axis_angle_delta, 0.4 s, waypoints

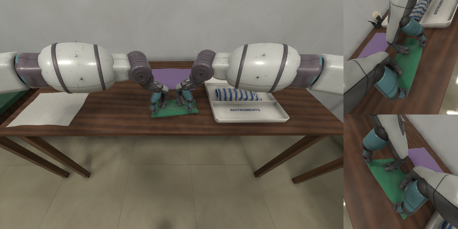R 721 -68 835, -21 -13 -97, 81 53 -24, 50, tips 21 23 153, 30 93 154, 6 93 154. L 702 71 838, -20 14 -97, -81 53 25, 50, tips 21 -23 153, 30 -93 155, 6 -93 155. Base. Head 0 49. Camera 233 0 1321, 66 0 -75, 0 -100 0

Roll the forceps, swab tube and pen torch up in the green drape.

right position: -1.2 0.0 0.1; rotation: 0.05 0.94 0.35 0.1; gripper: 5.0; thumb: 0.0 0.0 0.0; index: 0.0 0.0 0.0; middle: 0.0 0.0 0.0
left position: -1.1 0.0 0.1; rotation: 0.05 1.00 -0.02 0.1; gripper: 5.0; thumb: 0.0 0.0 0.0; index: 0.0 0.0 -0.1; middle: 0.0 -0.1 0.0
base: 0.0 0.0 0.0
head: 0.1 -0.1
